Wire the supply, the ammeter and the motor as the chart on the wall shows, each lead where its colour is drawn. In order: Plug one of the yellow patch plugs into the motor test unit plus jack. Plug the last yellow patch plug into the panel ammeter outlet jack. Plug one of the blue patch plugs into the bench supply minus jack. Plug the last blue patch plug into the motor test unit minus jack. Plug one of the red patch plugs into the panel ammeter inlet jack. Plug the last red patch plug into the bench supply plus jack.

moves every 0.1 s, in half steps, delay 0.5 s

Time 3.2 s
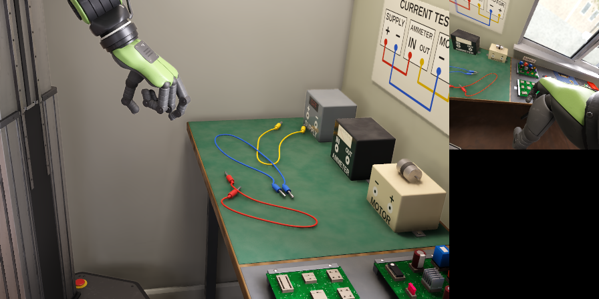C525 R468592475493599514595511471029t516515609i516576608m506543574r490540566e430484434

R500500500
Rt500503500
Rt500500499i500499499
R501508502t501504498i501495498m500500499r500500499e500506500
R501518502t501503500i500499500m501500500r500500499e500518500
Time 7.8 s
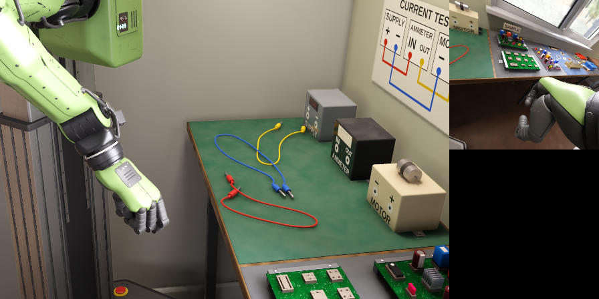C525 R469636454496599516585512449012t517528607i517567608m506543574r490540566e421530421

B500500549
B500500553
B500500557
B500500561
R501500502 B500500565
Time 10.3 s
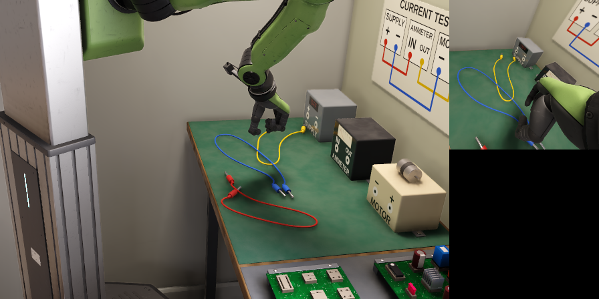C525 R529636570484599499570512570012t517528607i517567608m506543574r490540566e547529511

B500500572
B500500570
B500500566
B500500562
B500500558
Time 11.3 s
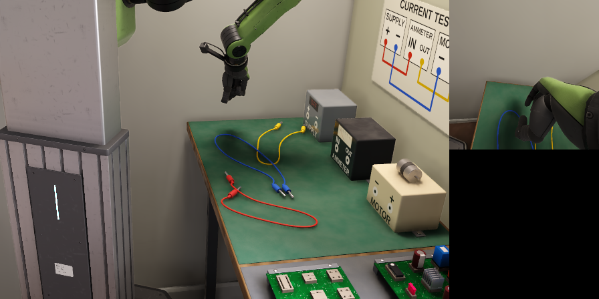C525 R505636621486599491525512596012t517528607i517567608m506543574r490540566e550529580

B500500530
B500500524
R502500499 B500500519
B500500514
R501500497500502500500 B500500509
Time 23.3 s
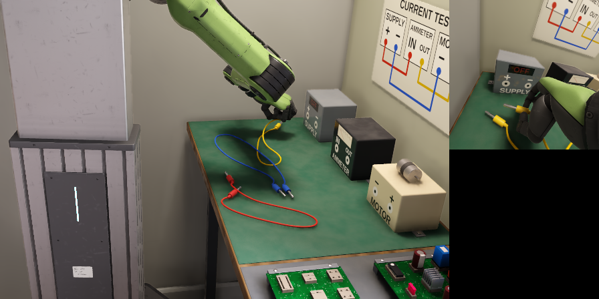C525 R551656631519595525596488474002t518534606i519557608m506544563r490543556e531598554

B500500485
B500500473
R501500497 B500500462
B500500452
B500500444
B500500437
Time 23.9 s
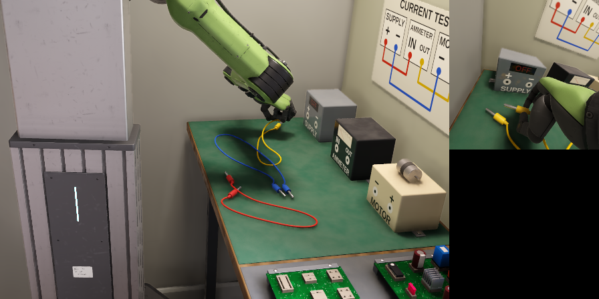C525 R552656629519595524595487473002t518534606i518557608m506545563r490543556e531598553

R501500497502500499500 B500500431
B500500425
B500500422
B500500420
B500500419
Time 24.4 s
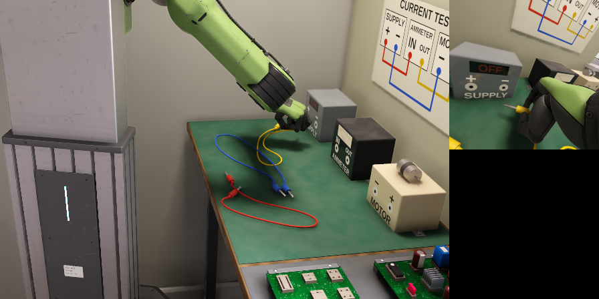C525 R563656607523595520590487458002t518534606i518557608m506545563r490543556e530598533

B500500420
B500500424
B500500428
B500500433
B500500440
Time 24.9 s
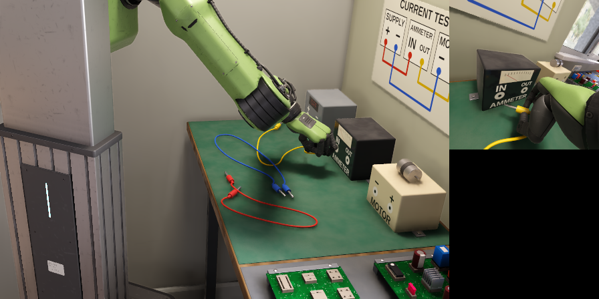C525 R574657561528595513572488432002t518534606i518557608m506545563r490543556e520597503

B500500449
B500500458
R499498503 B500500468
B500500479
R502500503 B500500490
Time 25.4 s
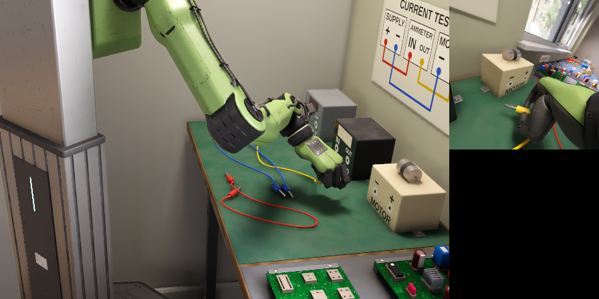C525 R571657522531595505552488416002t518534606i518557608m506545563r490543556e505597480

R502500503
hold
hold
R500500500500500500500
hold
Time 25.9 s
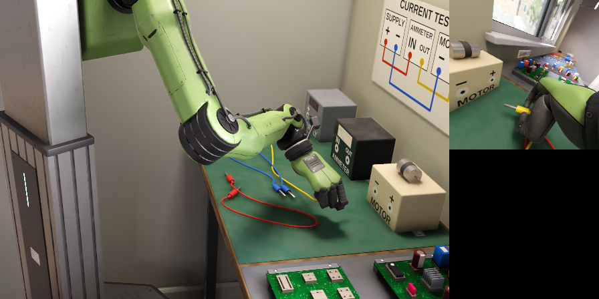C525 R567656507531595502543488411002t518534606i518557608m506545563r490543556e497598472

hold
R516488495503516493500
R534480491504532488500
R550490490506536487500
R558506491508530490500
R550518493509518495500t501505497
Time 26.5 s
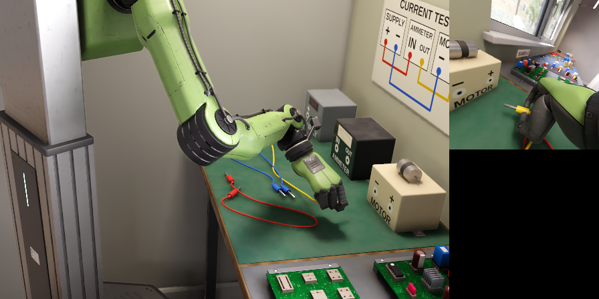C525 R567657507531595502543488411002t518534606i518557608m506545563r490543556e497598472

R537520496506510499500t501507496i501493496
R521514499t501509495i502491495
Rt500504497i501495497
hold
hold
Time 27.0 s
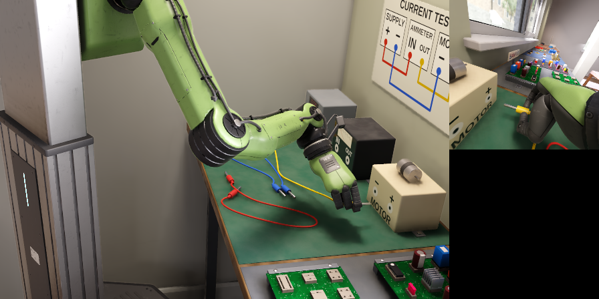C525 R580656505539592499518491402002t518534606i518557608m506545563r490543556e503603481

hold
R515502502504500495500
R531504505508500490500
R529502506
R521500504503500498500
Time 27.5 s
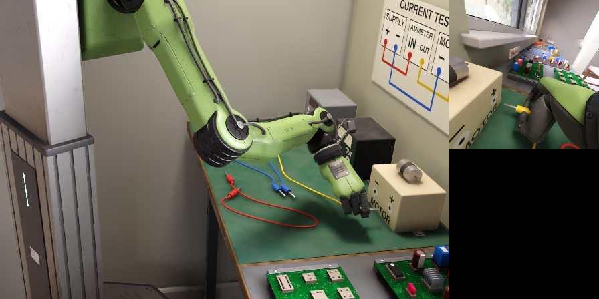C525 R582658505539592499516493402002t518534605i518558607m506545563r490543556e504604483

R516500504
R514500503
R508500502
hold
hold
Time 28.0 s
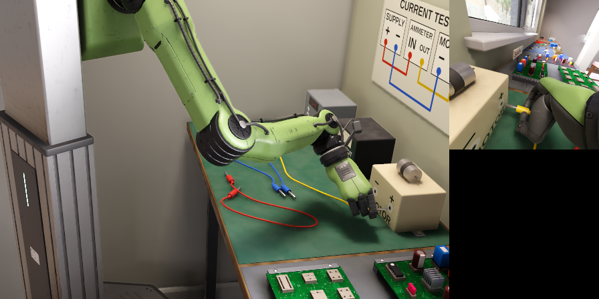C525 R589658506542590503516496401002t518534605i518558607m506545563r490543556e505605485

R500498500
hold
hold
R511500503500500500500t501505497i501493497
R519500505503500501500t501506497
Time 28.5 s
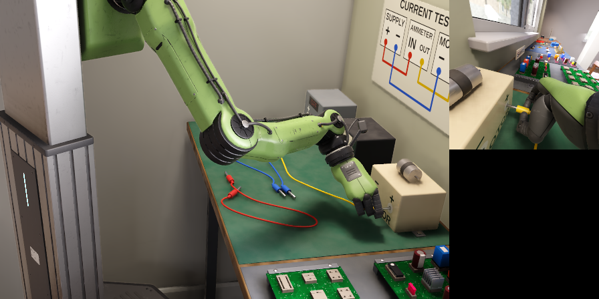C525 R590659506542591504516497401002t518534605i518558607m506545563r490543556e506605487

R516500504
R514500503t502508496i502490495
Rt502510495i503489494
R508500502t502512494i503487493
Rt502514492i501485491
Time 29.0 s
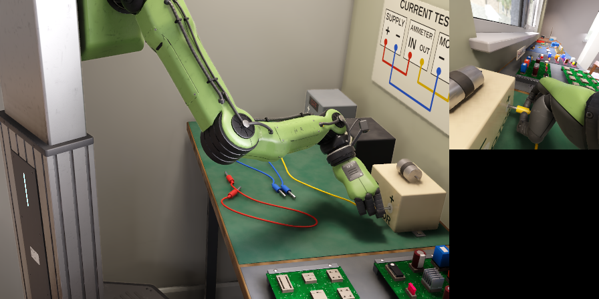C525 R592658506542591504516497401002t517535605i518558607m506545563r490543556e507605488

R512500504t502516491i501484490
R516500504t504517490i504484490
R524500504502498499500
R529500506
R529500506503500501500
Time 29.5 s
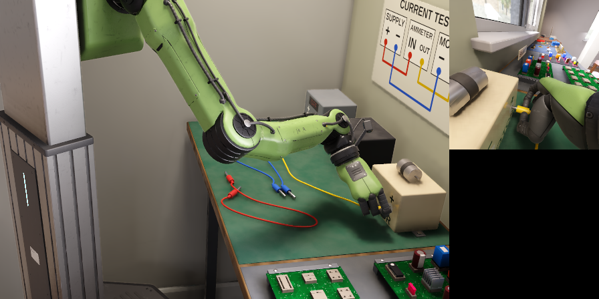C525 R594658507542591505516498401001t517535605i519557607m506545563r490543556e508605489

hold
R515500502
Rt504516491i504483489
hold
hold
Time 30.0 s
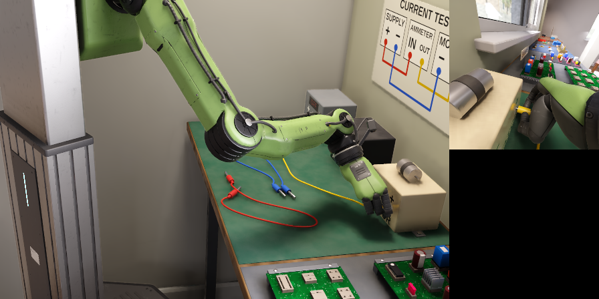C525 R597658507542591506516499401001t516535605i519557607m506545563r490543556e510606491

R510500501
R503500501500498500500
R499500498
R497500499
R497500499500500500500
Rt502515491i503485490
Rt501510494i502489494m500500499r500501499
Rt500506497i501493497
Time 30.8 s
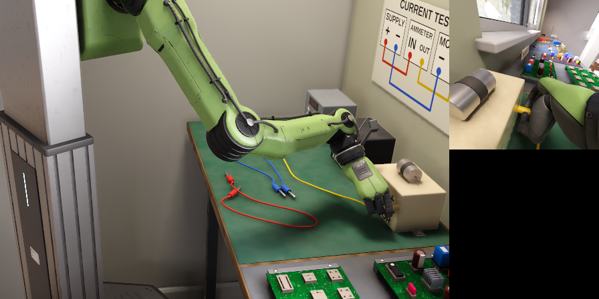C525 R596658507542591506516499401001t517535605i519557607m506545563r490543556e510606491

Ri501493496
Rt501507496i502492495
Rt500504498i501495498
R503500501t500501500i500499500
Rt500498500i500501500
R503502501t500497501i499502500
Rt500496500i499503499
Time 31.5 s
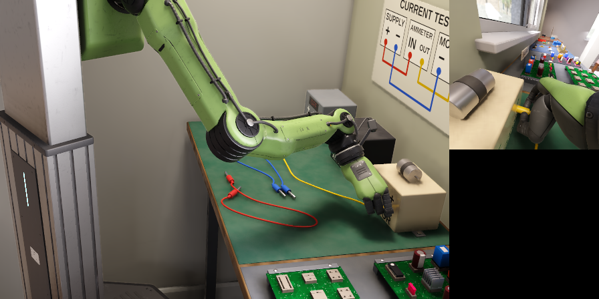C525 R596658507542590506516498401002t518534606i519557607m506545562r490544555e509605490

R503500501t500493501i499508500m500499503r500499503
Rt500494501m500498507r500499505
Rt500498500m500499509r500499505
R498496501m500499507r500499505
R486484504496496500500m500500505r500499505
R473470509493490500500m500500503r500499504
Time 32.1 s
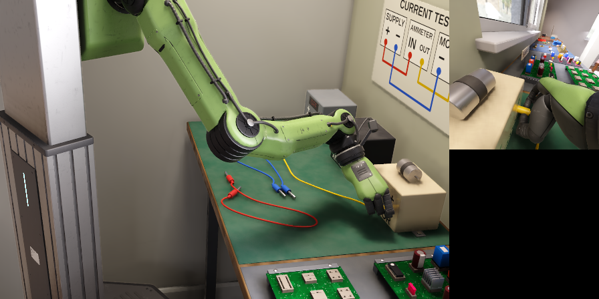C525 R597659507542591506516499401009t517529606i518562607m506545562r490544555e510606491

R455460523489482502500m500501502r500498504
R442456540490474506500
R433466562492462510500
R429480583497452511500
R437492600505448511500
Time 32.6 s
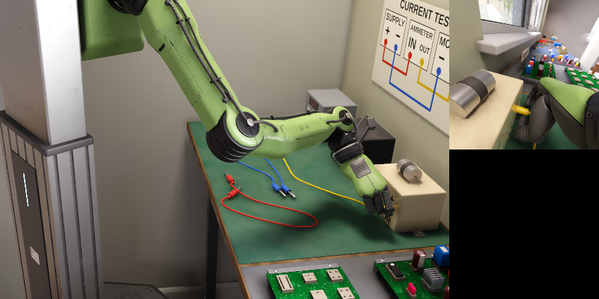C525 R593654509542591505521495402013t517527606i517567608m506543573r490541564e509604488

R453502611509446511500
R467508619511444507500
R477512624512442504500
R484514623512442500500
R486518619510442496500
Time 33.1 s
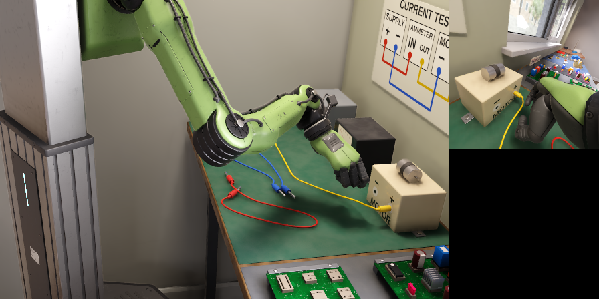C525 R575647529530594517558496418013t517527606i517567608m506544574r490540566e502605482

R489518608505446492500
R491518597502452492500
R492518580501460490500
R493514565501468490500
R494508536500480493500
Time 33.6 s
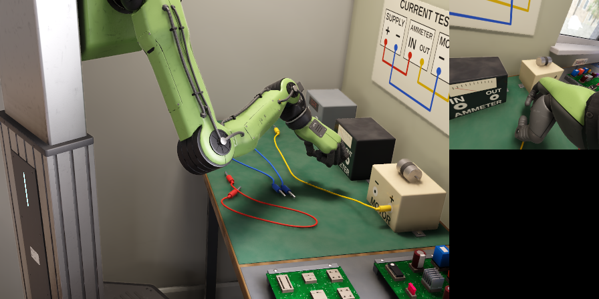C525 R570650558516592535589502454013t517527606i517567608m506544574r490540566e494616494

hold
hold
hold
B500500501
B500500509
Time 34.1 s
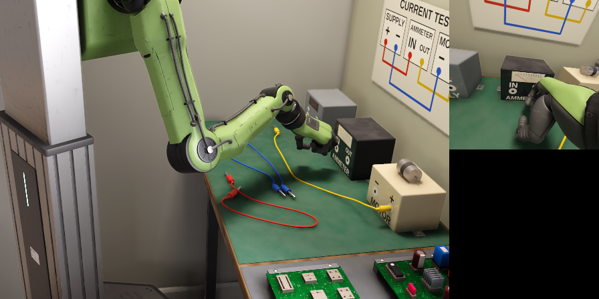C525 R568654577511591540599494487013t517527606i517567608m506544574r490540566e489623507

B500500525
R499500503 B500500543
R500500504 B500500557
R500500504 B500500565
B500500567
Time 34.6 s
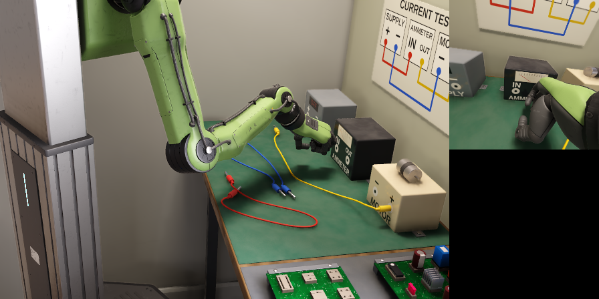C525 R568654578510591540599494487013t517527606i517567608m506544574r490540566e489623507

B500500564
B500500556
B500500543
B500500527
R501500497
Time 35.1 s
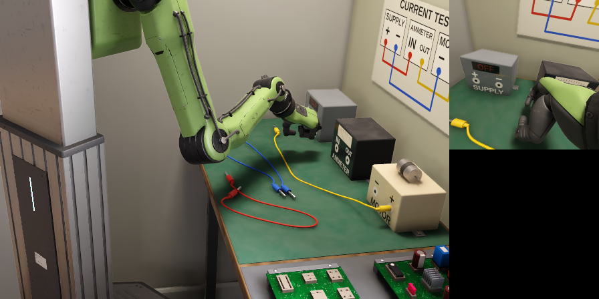C525 R557654611501591541599495510013t517527606i517567608m506544574r490540566e496623522

hold
R501500497
hold
hold
R498510513501500502500
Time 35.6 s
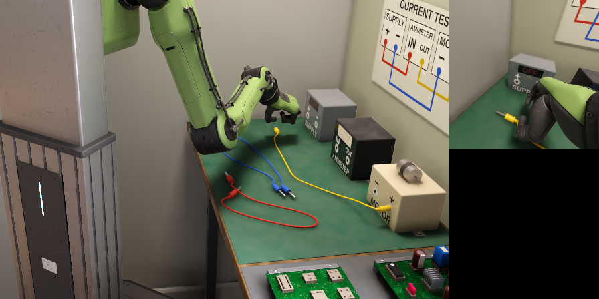C525 R550654626496591541598494521013t517527606i517567608m506544574r490540566e500623532

R497520523500500504500
R497528530500500504500
R498534527500498504500
R498536520500500504500
R498534513499500505500
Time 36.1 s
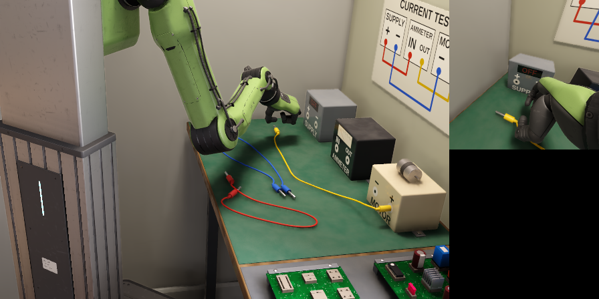C525 R550655626496591541598495521013t517527606i517567608m506544574r490540566e499623532

R500528507
R500524504t500504500i500496500
R498518501498500501500t500505500i500495500
R500512500
R500506500500500500500i500495500
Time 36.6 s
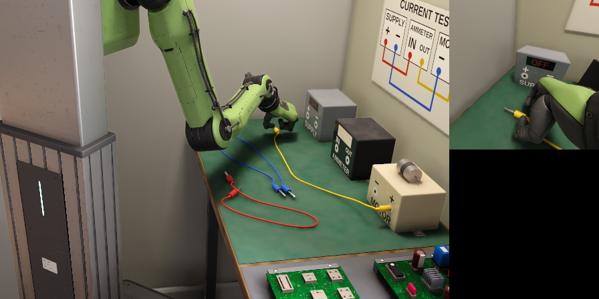C525 R549664632491591541598500522013t517527606i517567608m506544574r490540566e496625540

Rt500501500i500495500
Rt500502500i500495500
Rt500503500i500495500
Rt501501499i501497499
Rt501507496i501493495m500500498r500501498
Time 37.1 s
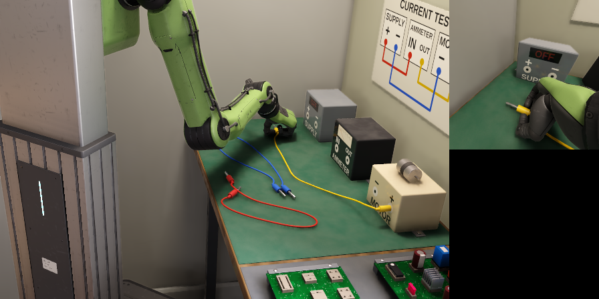C525 R549668632490591541598501522006t517532606i518562608m506544574r490540566e496626541

Rt502513493i503488492m500500497r500500497
R500494500t501510495i502491495m500500497r500500497
R499482498t500504498i499495498m500500497r500500497
R501468495503506501500m500500497r500500497
R505458485505514504500m500500497r500500497
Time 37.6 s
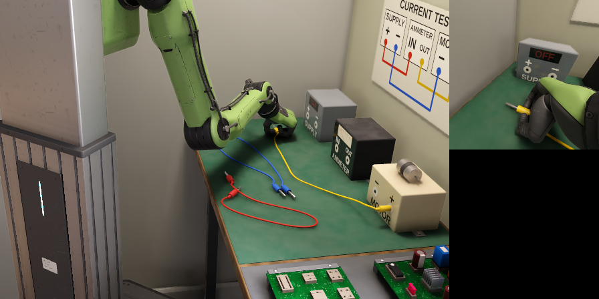C525 R549668632490591541598501522002t518534606i519557607m507544573r490540565e496626541

R514454461505526509500t501503498i501495497m500500497r500500497
R520456436503540512500
R528462412499550514500m500500497r500501497
R534470399494556513500t501505498i501493496m500500497
R538484390490562511500t501507497i502492495
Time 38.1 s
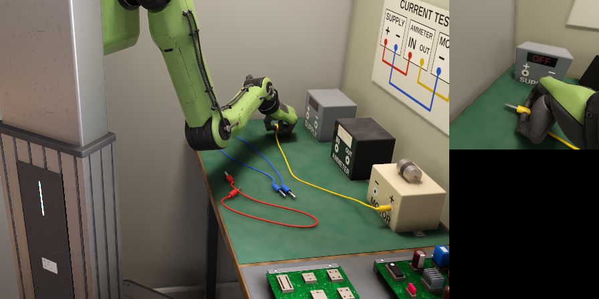C525 R550662631491590543599502517001t517535605i518558608m507544568r490540561e497625539

R537494388488566507500t501508496i502490494m500501498r500501499
R535506389488568507500t501510495i502489494
R533518393489572505500t501511494i502488493r500502499
R529530405490570504500t502512494
R525536419492564502500t502514493i503485492
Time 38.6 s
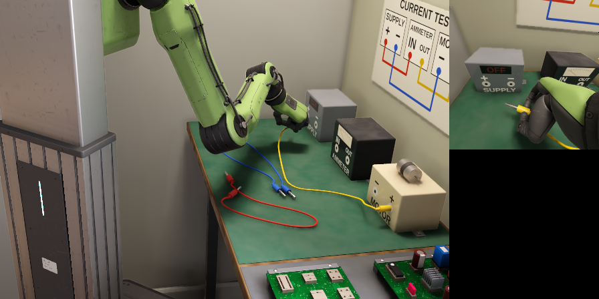C525 R559653605504591542593512465001t518534605i519558607m507544564r490541557e507618525

R520534436494556501500
R516528450496546500500t502513494i501487493
R509518473497526499500t502509496i502491495
R503506489t501506498i501493497
hold
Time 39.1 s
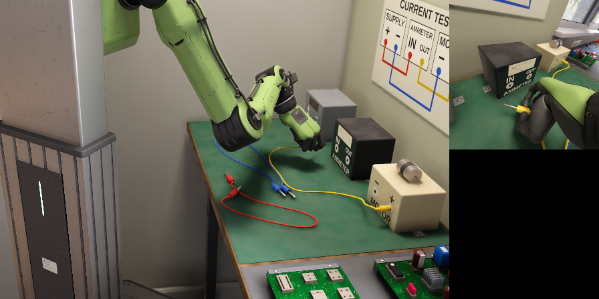C525 R566659581520594528559511420001t517535605i521557607m507545563r490543556e512614520

hold
R500498500
R500490500e500490500
R500476500e500476500
R500466500e500466500
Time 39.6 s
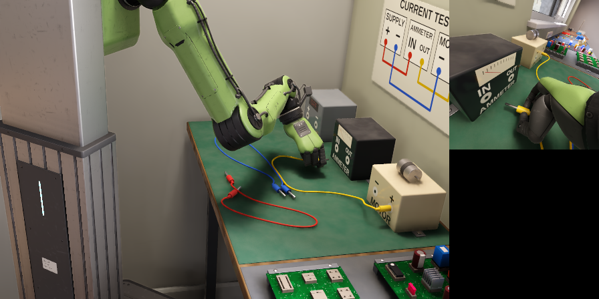C525 R569663574526594521541509409002t518534606i518557608m507545563r490543556e513614522

R500470500e500472500
hold
hold
hold
R498498501
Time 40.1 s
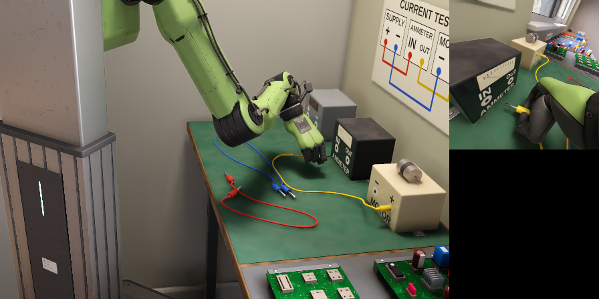C525 R569658574526594521541509409002t518534606i518557608m507545563r490543556e513610522

hold
R499498498500502500500
R491490485499510498500
R482482471497518495500
R488488458496526493500
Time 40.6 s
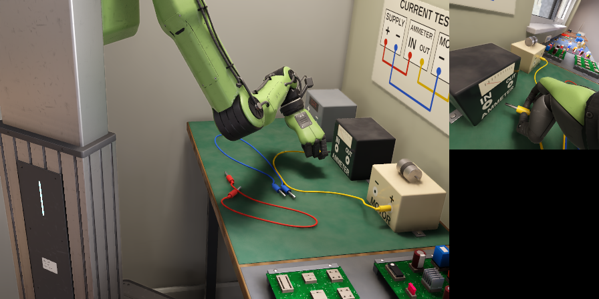C525 R569657574526594521541509409002t518534606i518557608m507545563r490543556e513608522

R504500453496530490500
R520514464498524492500
R527522483501514495500
R520518497
R507506500
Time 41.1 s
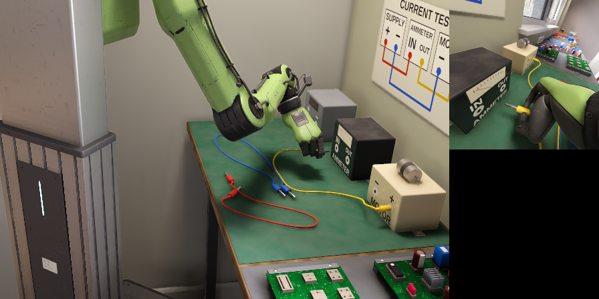C525 R567654569531594516530506405002t518534606i518557608m507545563r490543556e513607519

hold
hold
R517502501502496496500
R533504503506492494500
R531504505504494495500
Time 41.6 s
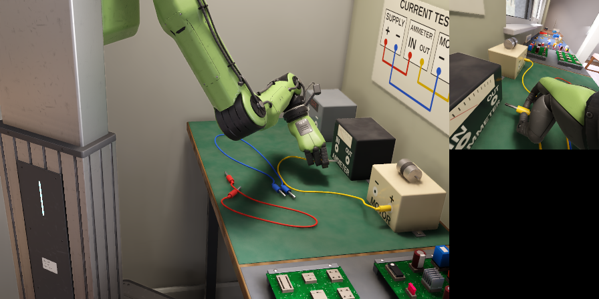C525 R571658564537592511519505402002t518534606i518557608m507545563r490543556e514607520

R522500505
R516498504
R515498502
hold
R503500501500500500500
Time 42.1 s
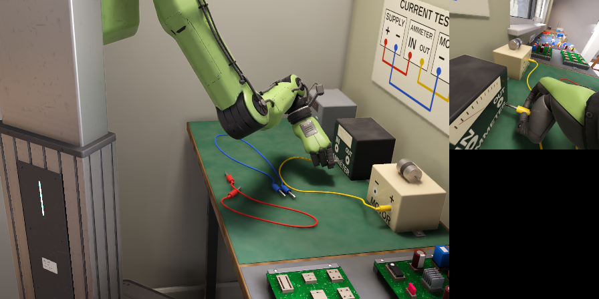C525 R576659564539591515522506403002t518534606i518557608m507545563r490543556e515606519

R500500500
hold
Rt501507496i502491494
R511500503t501508496
R519500505
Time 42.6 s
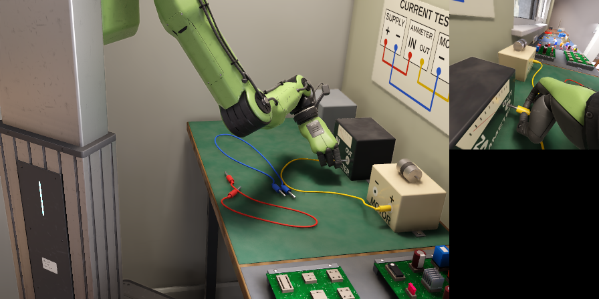C525 R580658565540591515522506403002t518534606i518557608m507545563r490543556e516605521

R516498504
R513498502t501510496i502489494
R508500502t502512494i503487492
R507500503t502514493i503486491
R508500502t503516492i504484490
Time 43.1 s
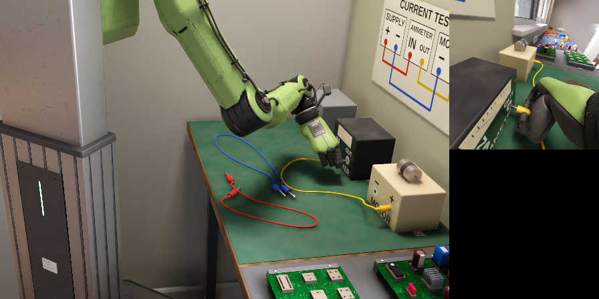C525 R582658566540591515522506403002t517534606i519557608m507545563r490543556e517605522

R511500503t503518490i504483488
R518500506i504482488
R525500506
R527500507
R526500505
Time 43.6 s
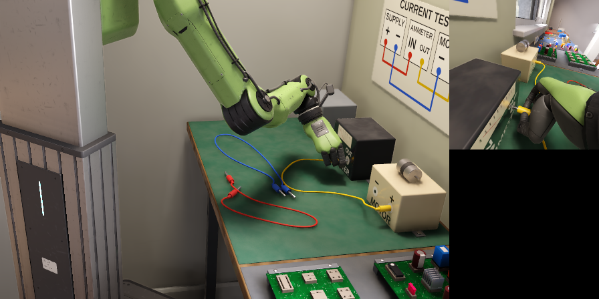C525 R583658566540591514522506403001t517534606i519557608m507545563r490543556e518605523

hold
R515500502
hold
hold
R508500502
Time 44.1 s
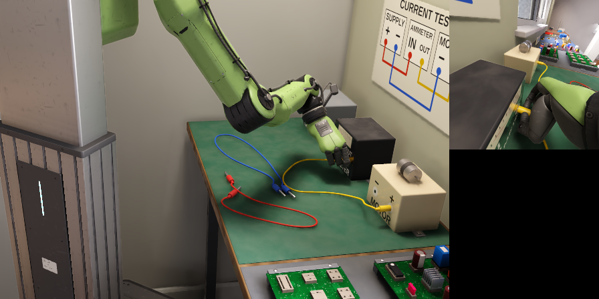C525 R586658566540591514522506403001t516535605i519557608m507545563r490543556e519605525

R501500502
R497502499t504519489
R495502499t502515492i503486491
Rt500505498i501495498
R500500500t499499500i500501500
Rt499498500i500502500
R500502500t499497500i499503500
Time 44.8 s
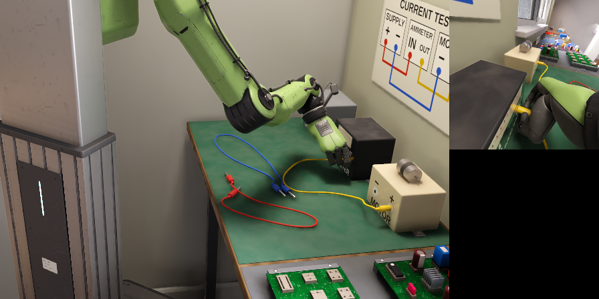C525 R585658566540590515522506403001t517534606i519556608m507545563r490543556e519605524

Rt499496500i499504500
Rt500493500i499509500m500499505r500498504
Ri499506499m500499506r500497506
Rt501499500m500500506r500498507
R495494499498496501500m500500506r500499506
